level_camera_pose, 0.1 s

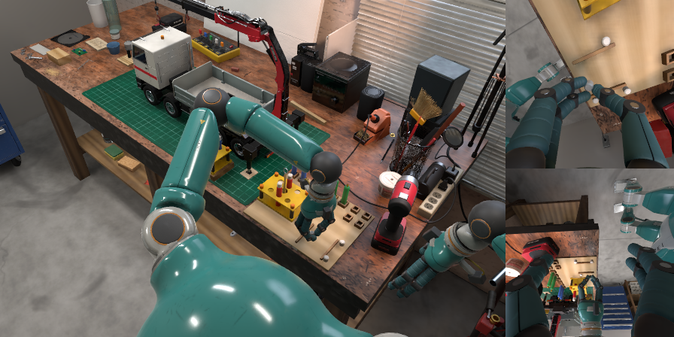R 341 746 478, -25 94 22, -67 0 -74, 110, tips 0 -64 146, 12 63 147, -12 63 147. L 160 845 650, -1 100 1, 93 0 37, 3, tips 0 11 146, 12 -12 147, -12 -5 145. Base. Camera 1735, 0 69 73, 100 0 0
R585686370475594522433500426110t500500500i500500500m500500500 L540711413499600501593500537003t500500500i500500500m500500500 B500500500

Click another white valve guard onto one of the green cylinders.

L542700416498600501593501537000t500496498i500506498
